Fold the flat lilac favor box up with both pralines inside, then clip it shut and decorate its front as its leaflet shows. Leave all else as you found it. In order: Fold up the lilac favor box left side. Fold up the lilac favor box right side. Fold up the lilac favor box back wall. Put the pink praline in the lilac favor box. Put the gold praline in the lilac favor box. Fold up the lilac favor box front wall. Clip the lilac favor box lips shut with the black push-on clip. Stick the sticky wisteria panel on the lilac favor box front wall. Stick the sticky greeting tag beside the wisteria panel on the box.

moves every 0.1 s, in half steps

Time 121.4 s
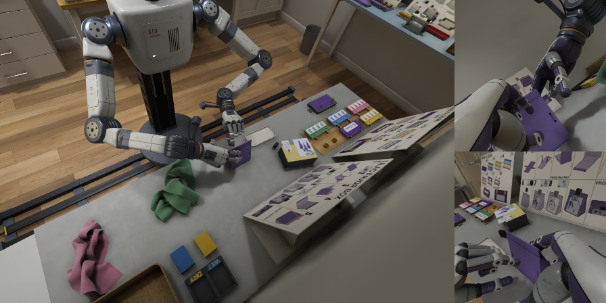C556 R518680369537564567587500451096t516488623i524605624m506607625r490540566l479539560e405673375 L524683378518559421487581557017t515476625i515431626m507456574r490460566l479461560e560671499

hold
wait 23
R508496486500508500500t499508501i500494501m500495500 L508492520508498494500t500504500i500496500
R514494476500516500500t499517501i500486501m500488500 L517484538520496486500t500505500i500495500
R512492478502520498500i500487500m500488500 L521480538528494483500
R506492488502522498500t500512500i500489500m500488500 L522484524532494481500
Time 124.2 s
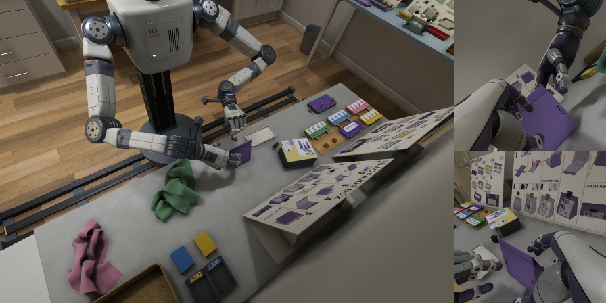C556 R521679365544564564583500444076t515503624i524592625m506596625r490540566l479539560e405673375 L527680384525566429491575566024t515480625i515426626m507456574r490460566l479461560e564665502

R504490492502524498500t500514500i500488500m500488500 L522486514532496481500
R504490492500524500500t500515500i500488500m500488500 L522484512534498483500e524444482
R504490494500524500500t500513500i500489500m500488500 L526486515534500483500e524438484
R504490496500524498500t500503500m500488500 L528486515534502483500
R504492498502524498500t500501500i500495500m500495500 L530490513534506485500
